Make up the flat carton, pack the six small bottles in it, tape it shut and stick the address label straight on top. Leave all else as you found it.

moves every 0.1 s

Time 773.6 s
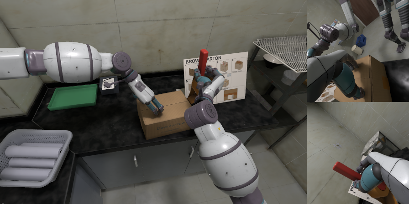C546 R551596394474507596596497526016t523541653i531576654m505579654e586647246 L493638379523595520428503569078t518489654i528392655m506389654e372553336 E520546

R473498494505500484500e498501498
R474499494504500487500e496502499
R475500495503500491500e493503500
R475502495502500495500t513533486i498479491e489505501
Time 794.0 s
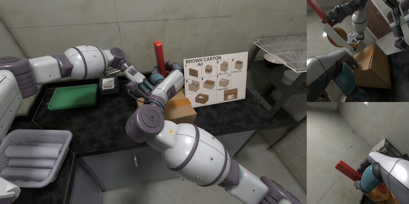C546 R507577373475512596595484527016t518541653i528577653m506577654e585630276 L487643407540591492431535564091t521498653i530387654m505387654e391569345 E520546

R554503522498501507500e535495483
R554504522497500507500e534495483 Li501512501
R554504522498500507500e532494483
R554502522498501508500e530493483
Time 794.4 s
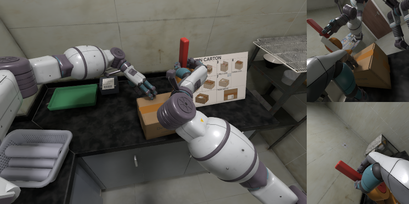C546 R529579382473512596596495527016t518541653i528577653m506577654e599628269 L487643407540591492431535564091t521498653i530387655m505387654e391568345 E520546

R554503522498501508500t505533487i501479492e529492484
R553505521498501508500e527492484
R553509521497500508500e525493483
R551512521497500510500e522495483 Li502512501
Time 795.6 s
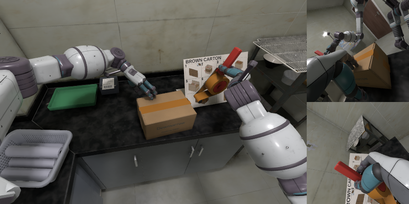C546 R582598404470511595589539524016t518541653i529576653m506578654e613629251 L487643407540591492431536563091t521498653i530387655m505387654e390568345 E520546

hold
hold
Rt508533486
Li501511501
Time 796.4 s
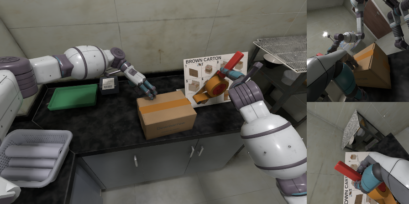C546 R584602404469511594585548522016t519541653i529577653m506578654e610632250 L487643407540591492431535563091t521498653i530387655m505387654e391568345 E520546

R518534506495500518500e492510492 Li500512500
R519534506495500519500e498504493
R519536506495500520500e500503493
R519535505494500520500e501502495
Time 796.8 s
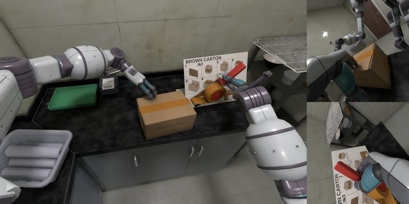C546 R592617407466508594567572518016t519541653i529576653m506578654e608635247 L487643407540591492431535564091t521498653i529387654m505387654e390568345 E520546

R518536505494500520500e501501497 Li501511501
R515536505494500520500e499501497
R510537504494500519500e497502498
R501532501494500518500e494504499
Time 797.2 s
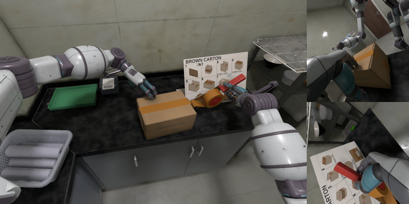C546 R597630408464506593548587513016t518541653i529576653m506579654e608636246 L487643407540591492431535564091t521498653i530387655m505387654e391568345 E520546

R492527498494500517500t511533487m499487495e493506499
R486513497494501515500e493505501
R486500497495501512500
R490487498496501509500
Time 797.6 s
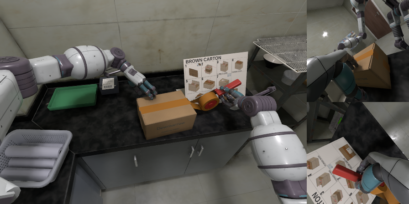C546 R593636407464506593530595506016t516542652i530575653m505581655e605637245 L487643407540591492431535564091t521498653i530387655m505387654e391568345 E520546

R493481499497500506500t514533487i500481493m501485494
R496476500
R497475501t518533486i499483493m500482493
R496475500500500500500e496498509
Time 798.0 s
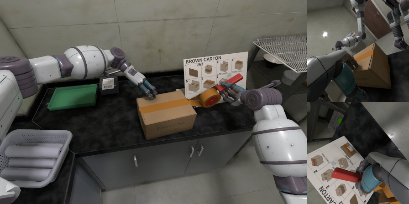C546 R592627407464506593527596504016t514542652i530574653m506582655e605636248 L487643407540591492432535564091t521498653i530387655m505387654e391568345 E520546

R494476499501500496500t519534487e488503508
R489477498502500490500e489504506
R485477498504499486500t520534486e492504503
R483478497505499483500e485508503
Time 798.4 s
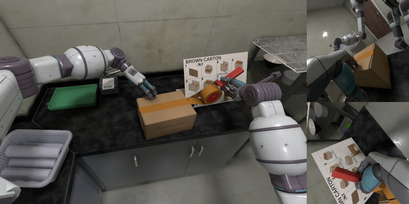C546 R589618406464508593543590509016t515541652i529574653m505582655e602637250 L487643407540591492432536564091t521498653i530387655m505387654e391569345 E520546

R482478496505500483500e482510503
R481478496505500482500t521534486e488506502
R482478497506500482500e497501501 Li501511501
R480479496506500482500 Li502512501
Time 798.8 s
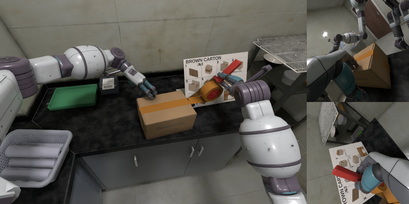C546 R583610404466510594562577514016t516541653i529575653m505581655e598639251 L487643407540591492431536564091t521498653i530387655m505387654e391568345 E520546

R478482495506500482500
R475483494505499482500
R474484495505499482500
R474484494505500482500t519535485m501485494e498500501
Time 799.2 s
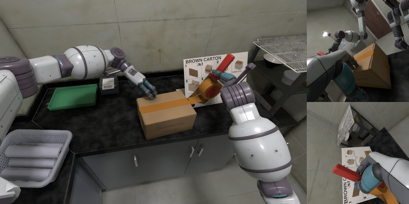C546 R573603401469511594582553521016t518541653i529575653m504580655e597639251 L487643407540591492431536563091t521498653i530387655m505387654e391569345 E520546

R473484494506500482500e499500501
R473484494506500481500
R473486494506499481500
R472490494505499482500
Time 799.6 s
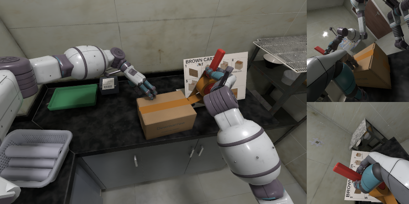C546 R565598399471512595592531524016t520541653i529576653m504579654e597640251 L487643407540591492431536563091t521498653i530387655m505387654e391569345 E520546

R471494493505499482500e498502499 Li501511500
R470496493505500482500e498502499
R471496493506500482500e498501499
R471496493506499482500e497502500
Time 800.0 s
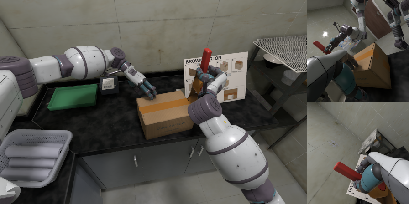C546 R552595395474512596597500526016t521541653i529576653m504578654e596640251 L487643407540591492431535563091t521498653i530387654m505387654e391569345 E520546

R471497493505499482500e498501500
R472498493504499483500e497501501 Li500511501
R473498494504500485500e496501502
R474501494503500489500e494503502
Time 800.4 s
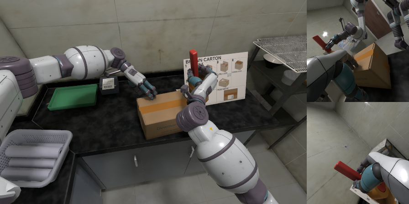C546 R542594392477512597593475525016t522541653i529576653m504578654e595640251 L487643407540591492431535564091t521498653i530387654m505387654e391568345 E520546

R475502495503500493500e490504502
R476501495502500497500e486506503 Li501512501
R475501494501501500500e482507503
R475502494e480508504
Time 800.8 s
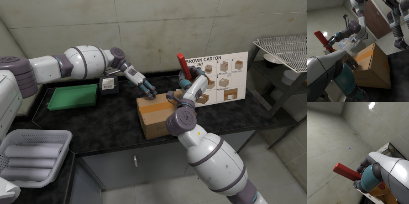C546 R534594390478510597592469524017t521541653i529576653m504579654e591642252 L486643407540591492431535564091t521498653i529387654m505387654e390568345 E520546

R474501494500501502500e479507504
R473503494e479506504
R471501494500501503500e483502509
R467501493t518534486i500482494m501482493e482502510
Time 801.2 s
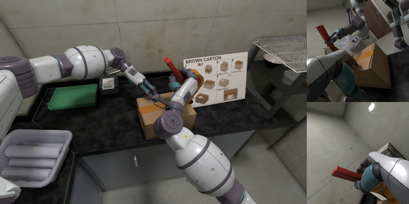C546 R523595387479509597592468523017t518541653i529575653m505582655e584644255 L487643407540591492432535564091t521498653i530387654m505387654e391569346 E520546

R466503492e478505508 Li501511502
R467505493e475507504
R473505495
R484503498t519535485 Li502511501
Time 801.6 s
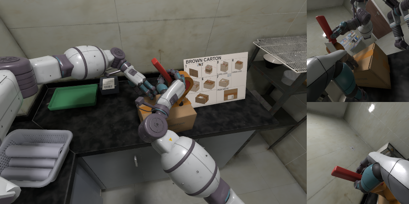C546 R510594383480508598592468522017t519540653i530574653m505582655e577645258 L487643407540591492431535563091t521498653i529387655m505387654e391569346 E520546

R494504500 Li502511500
hold
hold
hold
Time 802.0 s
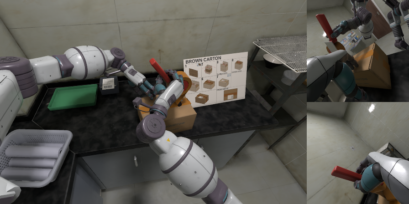C546 R509594383480508598592468522017t519540653i531574654m505582655e575646258 L487643407540591492431536563090t521498653i530387655m505387654e391569346 E520546

R490505499499500502500
R479506496499500501500
R469506494499500501500e478505503
R467506493499500501500e477504504 Li502510500
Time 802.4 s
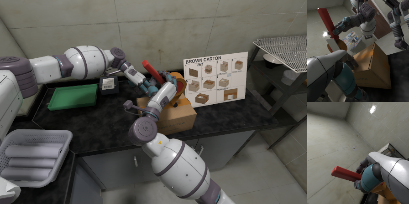C546 R501595381480508598592466522017t519540653i531574654m505582655e570646258 L487643407540591492431536563090t521498653i530387655m505387654e391569346 E520546

R464506493499499501500e475504503
R464507493500499500500e474504501
R464506492e474504501
R464507492499500501500e473503501
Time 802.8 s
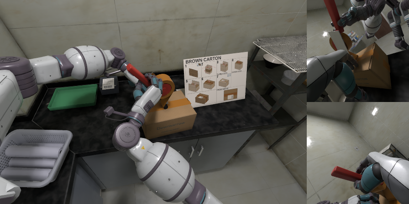C546 R488595377479507598590463522017t519540653i531574653m505582655e561647260 L487643407540591492431535563091t521498653i530387654m505387654e391569346 E520546

R464506492499499501500e473503501
R464506492500499500500e475501503
R465507493500499499500e486495514
R466507493500500498500e496486526 Li502510501
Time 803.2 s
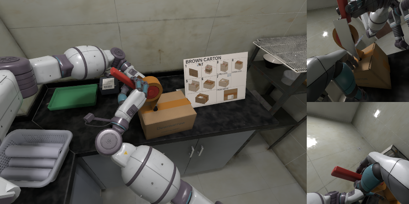C546 R472596372479506598588458522017t519540653i531574654m505582655e554647263 L487643407540591492431535563091t521498653i530387654m505387654e391569346 E520546

R470510495500500497500e501482530
R471511495501499495500e500482528
R472512495501499494500e498484524
R472511494500500493500e492489517 Li501511502
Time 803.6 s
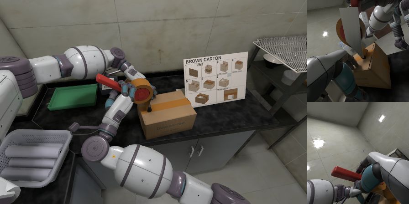C546 R462599370479505598584450520017t519540653i531574654m505582655e554640274 L487643407540591492431535563091t521498653i530387654m505387654e391569345 E520546

R473510494500500493500t519535485m501481492e487494509
R473510494501499493500e486498504
R479509496502499491500e492499503
R486509498502499489500e497502498 Li501510500
